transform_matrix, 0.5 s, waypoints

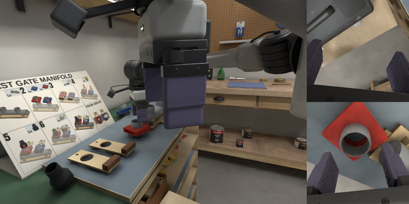R 437 -438 981, 0 0 -100, 12 -99 0, 64. L 448 -14 1147, 0 0 -100, 0 -100 0, 94. Base. Camera 507 188 1205, -19 -94 -27, -98 21 -4
right matrix: 0.992 0.125 0.004 0.437 0.125 -0.992 -0.002 -0.438 0.003 0.002 -1.000 0.981; gripper: 0.064
left matrix: 1.000 0.000 0.000 0.448 0.000 -1.000 0.000 -0.014 0.000 0.000 -1.000 1.147; gripper: 0.094
base: 0.000 0.000 0.000

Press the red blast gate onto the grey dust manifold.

right matrix: 0.993 0.121 0.002 0.452 0.121 -0.993 0.005 -0.435 0.002 -0.005 -1.000 0.949; gripper: 0.024
left matrix: 1.000 0.000 0.000 0.449 0.000 -1.000 0.000 -0.013 0.000 0.000 -1.000 1.147
